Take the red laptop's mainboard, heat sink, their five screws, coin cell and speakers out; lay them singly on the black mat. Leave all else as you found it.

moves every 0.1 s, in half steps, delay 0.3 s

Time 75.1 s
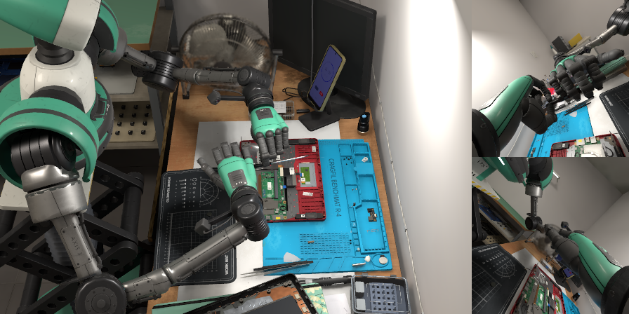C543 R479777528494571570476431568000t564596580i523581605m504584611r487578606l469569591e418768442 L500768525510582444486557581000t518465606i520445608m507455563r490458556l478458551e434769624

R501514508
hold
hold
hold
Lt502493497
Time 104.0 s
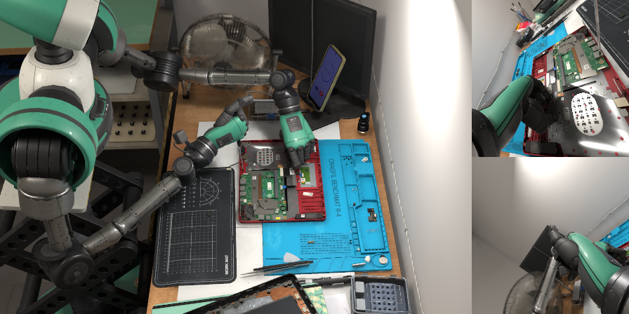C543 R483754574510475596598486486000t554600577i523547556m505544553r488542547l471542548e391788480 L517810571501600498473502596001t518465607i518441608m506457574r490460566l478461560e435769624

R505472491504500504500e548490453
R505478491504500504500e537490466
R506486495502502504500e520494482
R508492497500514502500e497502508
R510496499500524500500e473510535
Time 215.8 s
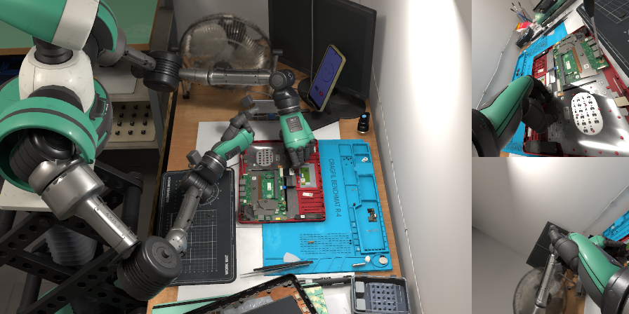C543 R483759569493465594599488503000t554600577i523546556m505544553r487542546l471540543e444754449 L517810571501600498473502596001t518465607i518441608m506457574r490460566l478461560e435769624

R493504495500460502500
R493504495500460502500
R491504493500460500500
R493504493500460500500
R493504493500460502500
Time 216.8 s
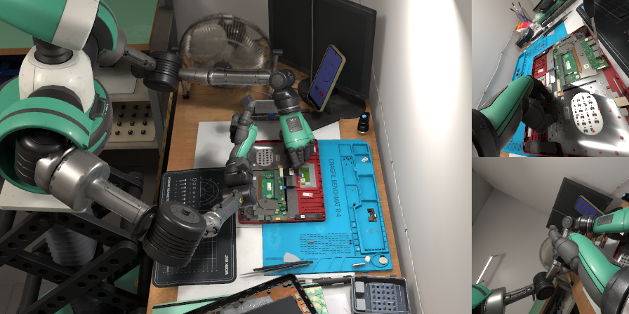C543 R477758566438465571578488562000t554600577i523546556m505544553r487542546l471540543e457737454 L517810571501600498473502596001t518465607i518441608m506457574r490460566l478461560e435769624

R497504490500460502500
R499504488500460502500
R499504488502460502500
R499504490502466502500
R499504494500474502500
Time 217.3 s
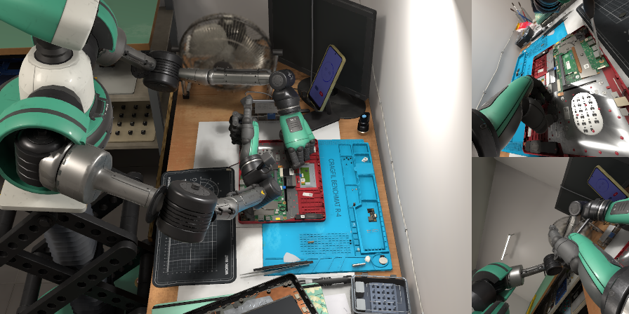C543 R474758562417466544550489586000t554600577i523546556m505544553r487542546l471540543e463733467 L517810571501600498473502596001t518465607i518441608m506457574r490460566l478461560e435769624

R500504496500484500500
Li500498501
R502504500500498502500
hold
R502500500500500500500
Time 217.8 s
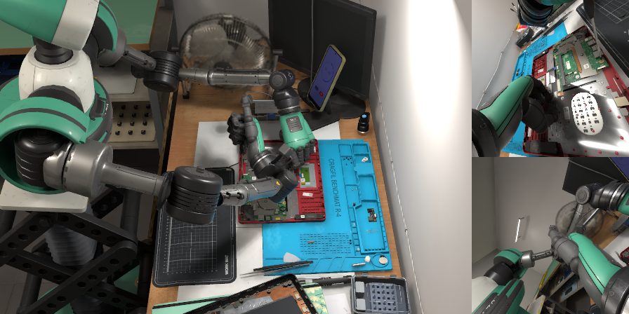C543 R474758559409466524529488595000t554600577i523546556m505544553r487542546l471540544e465733474 L517810571501600498473502596001t518465607i518441608m506457574r490460566l478461560e435769624

R500494500 Li499499502
R502490500500500502500
R502490504500508502500i500502499m500502499
R503496506500518502500
R503498510500534500500
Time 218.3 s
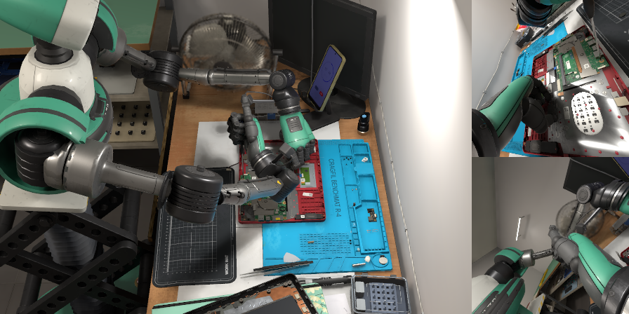C543 R474757559409466524529488595000t554600577i523546556m505544553r487542546l471540543e465733474 L517810571501600498473502596001t518465607i518441608m506457574r490460566l478461560e435769624

R505500514500548500500
R508500517502564500500i500501500m500501500r500501502l500500502
R510500519502576500500e458528418
R514498519500584500500i500501499r500501501e446546421
R516498519500588502500r500501500l500501501e433570434
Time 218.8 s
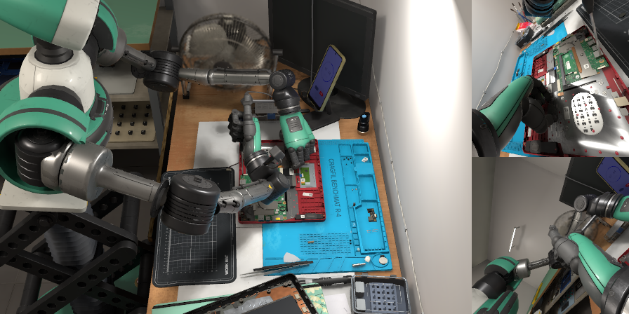C543 R475757562419465547553488584000t554600577i523546556m505544553r487542546l471540544e461734461 L517810571501600498473502596001t518465607i518441608m506457574r490460566l478461560e435769624

R520500516500588502500m500502499r500501499l500501500
R520500514500586500500i501502499m500503499r500502498l500502497 Li499498501
R523500510500586500500e421610510
R525498506500588502500e431600537
R528500501500588502500e444592562
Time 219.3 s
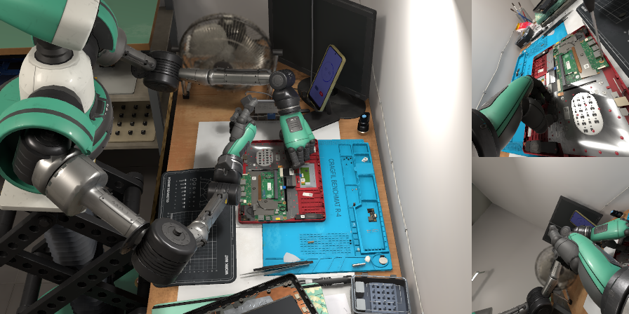C543 R481756569470464588595487527000t554600577i523546556m505544553r487542548l471540545e445753448 L517810571501600498473502596001t518465607i518441608m506457574r490460566l478461560e435769624

R530502499500590502500e450584583
R528504495500590504500e458576603
R527502491500590504500
R525502487500590502500
R522500484502590502500 Li499498502
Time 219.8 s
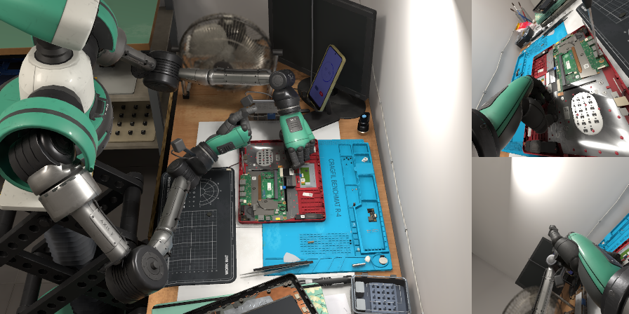C543 R489756569538464585588486455000t554600577i523546556m505544553r488542547l471541543e431774463 L517810571501600498473502596001t518465607i518441608m506457574r490460566l478461560e435769624

R518502480502588502500e483514632
R516502478502586502500e512488623
R512502481500578502500e537470605 Li499499502
R508500483500566502500e541462584
R505500487500548502500e526470562
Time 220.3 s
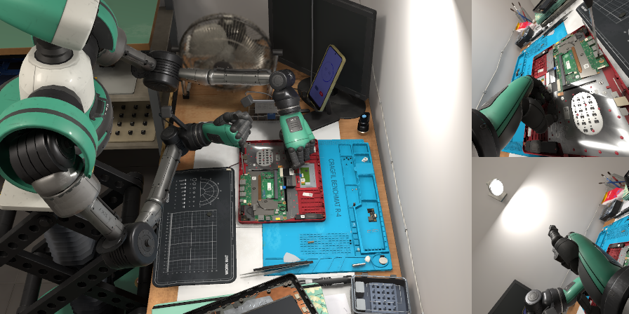C543 R496757563586465536534487407000t554600577i523546556m505544553r488542547l471541543e426781494 L517810571501600498473502596001t518465607i518441608m506457574r490460566l478461560e435769624

R503498492502532500500e504484544
R502502496502512500500e498496518
R500504502500496502500i500502499m500502499
R500504504500488502500e508500481
R500504504500486500500
